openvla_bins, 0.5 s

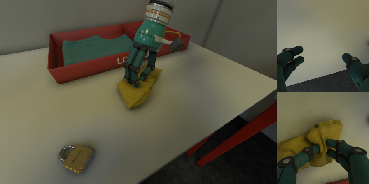R -2 -34 324, -28 86 42, -61 18 -77, 13, tips 0 -16 145, 12 14 146, -12 14 146. L -371 28 56, -2 57 82, 99 -11 10, 78, tips 0 48 146, 12 -47 147, -12 -47 147. Base. Head -40 45. Camera 1046, 0 -71 -71

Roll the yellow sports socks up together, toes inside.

131 125 131 164 150 106 52 128 124 128 128 132 128 128 133 128 128 128 128 128 128 128 159 128 128 128 128 128 128 128 128 128 128 128 128 128 128
